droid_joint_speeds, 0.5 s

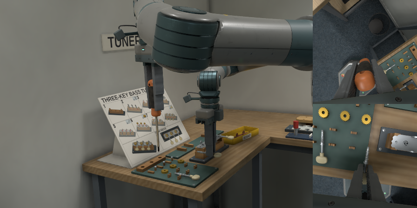R joints 78 13 -96 113 -105 86 -71, 460 32 64, 1 0 -100, -13 -99 0, 10. L joints 97 62 -79 118 101 -104 111, 502 350 300, -1 -1 -100, 80 -59 0, 33. Torso joints 787. Base. Camera 66 1153 475, 47 -86 -19, -88 -46 -6

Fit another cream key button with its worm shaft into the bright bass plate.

[0.00, 0.54, -0.04, 0.40, -0.07, -0.04, -0.12, 1.00, 0.00, 0.01, 0.00, 0.00, 0.00, 0.00, -0.01, 0.82, 0.000, 0.000, 0.000, 0.000]
